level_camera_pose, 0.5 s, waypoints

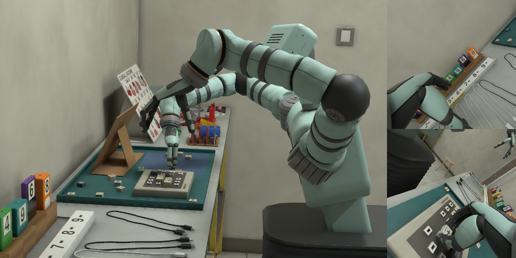R -48 543 1936, 1 100 0, -1 0 -100, 17, tips 13 25 104, 17 54 105, 3 54 105. L -45 299 1354, 0 100 0, 100 0 -8, 81, tips 13 10 103, 18 -89 104, 3 -90 105. Base. Camera 616, 1 22 98, 100 -3 0
R488636734501600500499500400017t500500500i500500500m500500500 L489575589500600500600500492081t500500500i500500500m500500500 B500500500

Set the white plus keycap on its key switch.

R487637733500600500494500400003t500509497i500494498m500497498
